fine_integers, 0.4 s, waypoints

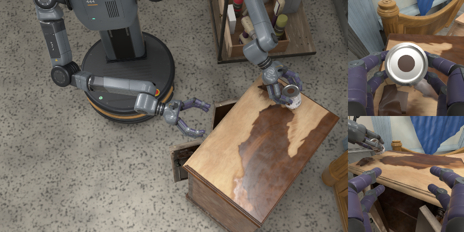R 617 384 786, 31 94 -17, 95 -31 1, 103, tips 22 -61 175, 22 61 176, -22 61 176, -22 -61 176. L 546 779 804, 58 59 -56, 72 -70 1, 58, tips 22 39 175, 22 -38 175, -22 -39 175, -22 39 176. Camera 1278 255 2366, -40 0 -92, 9 100 -4
61732,38415,78622,-15836,-11512,-13377,10317,2221,-6120,17538,2211,6117,17567,-2211,6115,17552,-2211,-6127,17550,54602,77898,80376,-22955,-9781,-12230,5800,2241,3904,17516,2211,-3816,17518,-2211,-3860,17527,-2211,3935,17557

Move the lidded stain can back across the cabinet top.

61737,38394,78628,-15832,-11509,-13378,10387,2220,-6170,17525,2211,6137,17559,-2211,6166,17526,-2211,-6163,17548,53387,80680,78044,-22080,-10917,-11715,4329,2231,3463,17431,2211,-2997,17349,-2211,-3071,17336,-2211,3044,17412
